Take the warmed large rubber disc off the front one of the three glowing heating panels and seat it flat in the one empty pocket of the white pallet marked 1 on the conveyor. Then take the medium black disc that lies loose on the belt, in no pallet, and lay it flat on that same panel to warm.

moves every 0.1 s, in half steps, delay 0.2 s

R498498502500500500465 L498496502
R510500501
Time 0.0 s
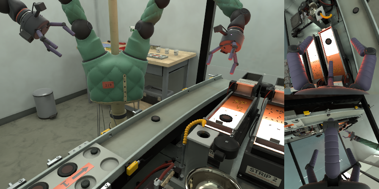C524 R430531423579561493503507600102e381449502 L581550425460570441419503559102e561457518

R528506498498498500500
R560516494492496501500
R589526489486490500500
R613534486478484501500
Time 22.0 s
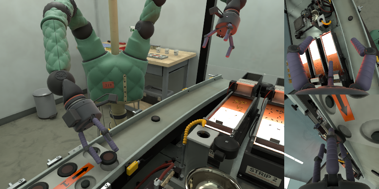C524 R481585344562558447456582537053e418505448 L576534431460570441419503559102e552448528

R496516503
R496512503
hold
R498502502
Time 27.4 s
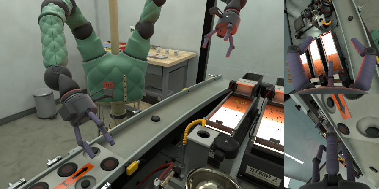C524 R476580347562558446456582537069e414499451 L576534431460570441419503559102e552448528

R399432557
R401436556
R414446549
R433458540
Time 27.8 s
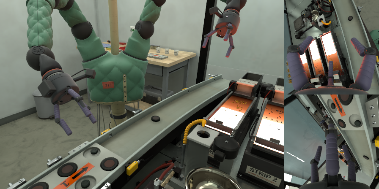C524 R461568356562557446457582537075e403486460 L576534431459570441419503559102e552448528

R455472527
hold
hold
hold
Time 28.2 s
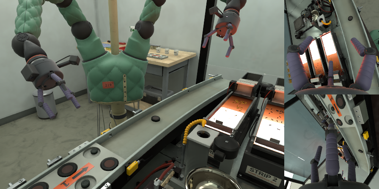C524 R450561362562557446456582537075e396479468 L576534432460570441419503559102e553448528

hold
R496496503 L484512500503498504460
L467528499505494507460
L453544495512486516460
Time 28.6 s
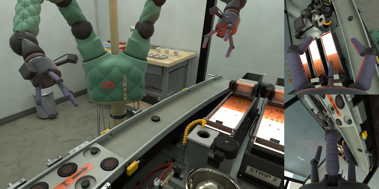C524 R449560363562558447456582538075e396478468 L576534431460570441419503559102e553448528

L447548493518478524500
L445552494522472529500
L445554494523472533460
L445554494525470533473
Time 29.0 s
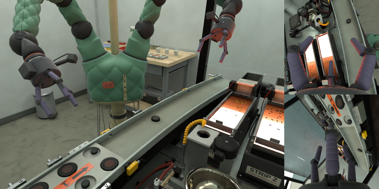C524 R448560363562558447456582538075e396478468 L570540430458570443416493554098e553449526

L445554494525472533500
L445554494525470533500
L444552492523472533500
L444552492523470533500
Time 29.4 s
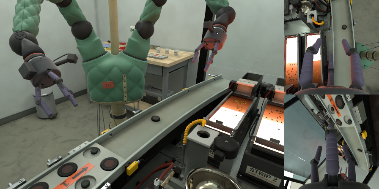C524 R448560363562558447456582538075e396478468 L561549429454570445412471537057e554452522

L444552492525472533500
L444552492525470533500
L446552489525470533500
L444552490523470533500
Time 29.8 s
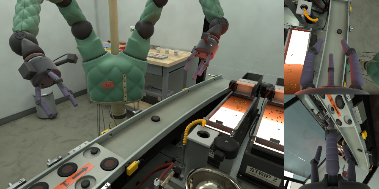C524 R448560363562558447456582538075e396478468 L552558427450568447415451517057e556455517

L446554489523472535500
L446552489523472535500
L446552487525472533500
L446552487525470533500
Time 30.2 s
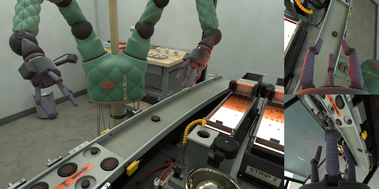C524 R448560363562558447456582538075e396478468 L543567425446566448425434496057e558460511

L445552486525470533500
L445556482523472531500
L442558478520474527500
L446554475513482520500
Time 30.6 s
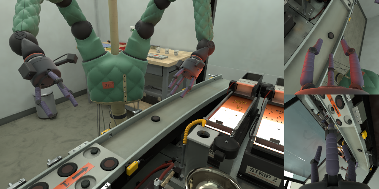C524 R448560363562558447456582538075e396478468 L535577422442562447441423474057e559466504

L454546478508490511500
L472528486
hold
L494502499
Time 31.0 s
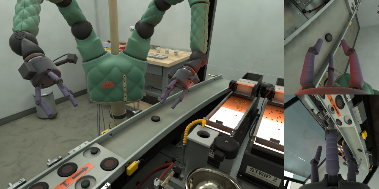C524 R448560363562558447456582538075e396478468 L526587418440560447455420461057e559475495

hold
hold
hold
hold
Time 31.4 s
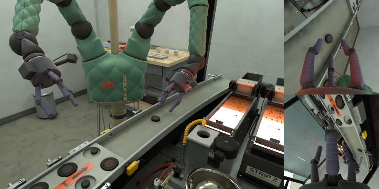C524 R448560363562558447456582538075e396478468 L525588417440560446456420460057e559476494

hold
L500496502
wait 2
L491500495
L482504486
L468512474
L463518467
L463520469
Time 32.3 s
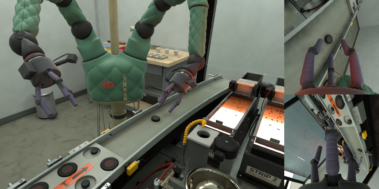C524 R448560363562558447456582538075e396478468 L524588416440559446455420461057e559476493

L468518474
L475516483
L482514488
L489510493
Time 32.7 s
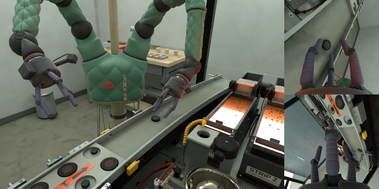C524 R448560363562558447456582538075e396478468 L518592411440560447455420460057e556480487

hold
L498502500
hold
hold
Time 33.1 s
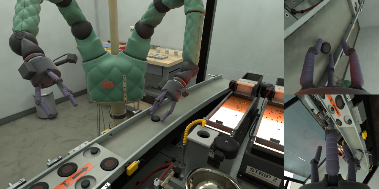C524 R448560363562558447456582538075e396478468 L516594409440560447455420461057e556482486

L500496502500500500480
hold
hold
hold
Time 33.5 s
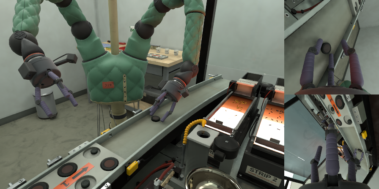C524 R448560363562558447456582538075e396478468 L516594409440560447455420460056e556482486

hold
hold
hold
L498498502500500500505
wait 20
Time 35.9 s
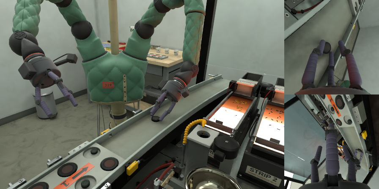C524 R448560363562558447456582538075e396478468 L516594409440560447456420460042e556482486

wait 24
L500476502
L504452501500498500500
L520420497500492500500
L540402496500484500500
L574404492500472500500
L604422489500462500500
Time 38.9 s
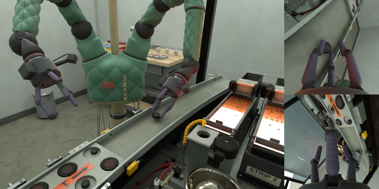C524 R448560363562558447456582538075e396478468 L517589409441560446456420459042e555478488

L627450486500454500500
L641470484500450500500
L645484483498450500500
L647492485500450498500
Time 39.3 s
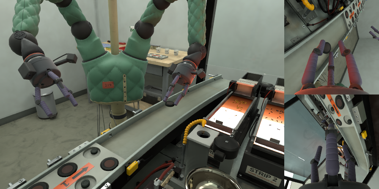C524 R448560363562558447456582538075e396478468 L532576407452560436464420452042e556468497

L647496485500450498500
L646500487500450498500
L642512488500450498500
L632528489500454498500
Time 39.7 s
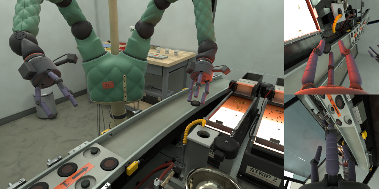C524 R448560363562558447456582538075e396478468 L555574404471560425479420444042e559468502

L604542491500468500500
L570552494500482500500
L536550499
L514540500500496498500
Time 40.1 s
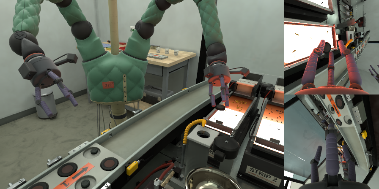C524 R448560363562558447456582538075e396478468 L577578402491560420493420441042e563473502

L504524501
L498512502
L498504502
hold
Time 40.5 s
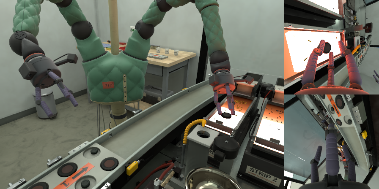C524 R449560363562558447456582538075e396478468 L582586401494560420495420441042e566479500

hold
hold
hold
L498496502500500500515
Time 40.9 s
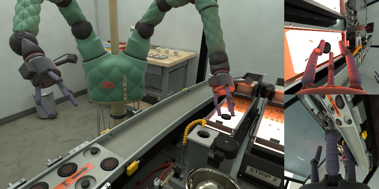C524 R448560363562558447456582538075e396478468 L582587401494560420495420440042e566480499

L498496502500500500509
hold
hold
hold
hold
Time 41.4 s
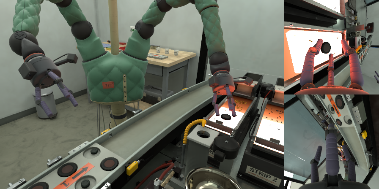C524 R448560363562558447456582538075e396478468 L582587401494560420495420440057e566480499

L496488503
L497474507
L494452515498500500524
L490432528
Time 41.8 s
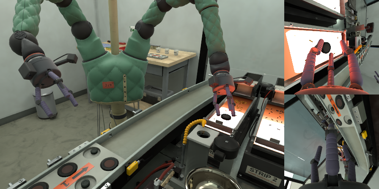C524 R448560363562558447456582538075e396478468 L582586401494560420495420440051e566480499

L482418543
L472412559
L465416570
L462424572
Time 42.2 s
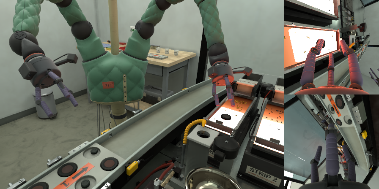C524 R449560363562558447456582538075e396478468 L581576406494559420496419441056e563473504

L465438566
L473454554
L481470537
hold
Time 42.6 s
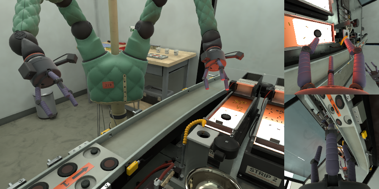C524 R448560363562558447456582538075e396478468 L575564417495559420496419441075e558461515

hold
L497496505
hold
hold
L498496502
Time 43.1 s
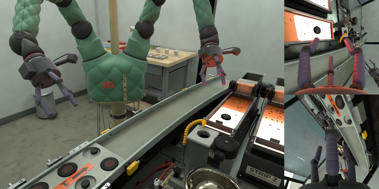C524 R448560363562558447456582538075e396478468 L574562420494559420496419441075e555457520

hold
hold
hold
hold
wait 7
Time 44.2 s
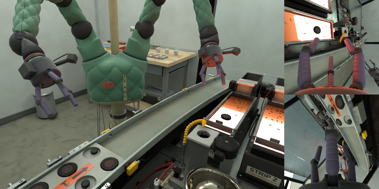C524 R448560363562558447456582538075e396478468 L574562420494559420496419441075e555457520

hold
hold
hold
hold
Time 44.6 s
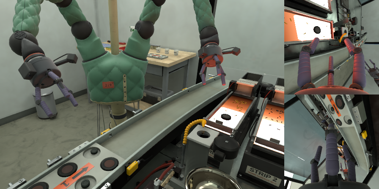C524 R448560363562558447456582538075e396478468 L574562420494559420496419441075e555457520

done
